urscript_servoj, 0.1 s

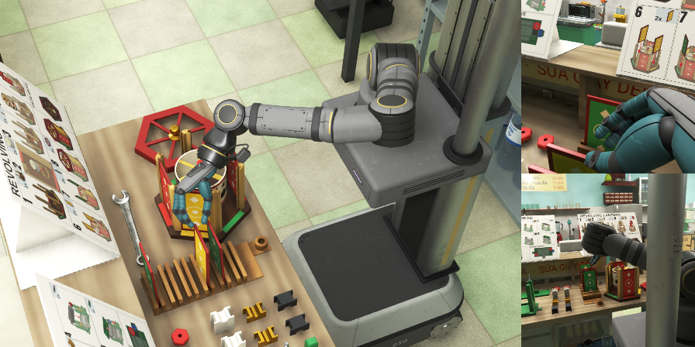R joints -67 69 -85 107 128 69 -39, 576 176 176, 10 63 -77, 99 -5 9, 15, tips 13 26 105, 18 53 105, 3 53 105. Torso joints 536. Base. Camera 826 1087 1507, -24 -57 -78, -93 37 1
servoj([-1.1652, 1.1962, -1.4770, 1.8604, 2.2382, 1.2071, -0.6812])
rq_move(208)
set_thumb([0.013, 0.026, 0.105])
set_index([0.018, 0.053, 0.105])
set_middle([0.003, 0.053, 0.105])
set_torso([0.536])
set_base([0.000, 0.000, 0.0000])

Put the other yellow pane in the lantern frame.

servoj([-1.1430, 1.2079, -1.4464, 1.8333, 2.2606, 1.2246, -0.7114])
set_thumb([0.013, 0.025, 0.105])
set_index([0.017, 0.053, 0.105])
set_base([0.000, 0.000, 0.0004])
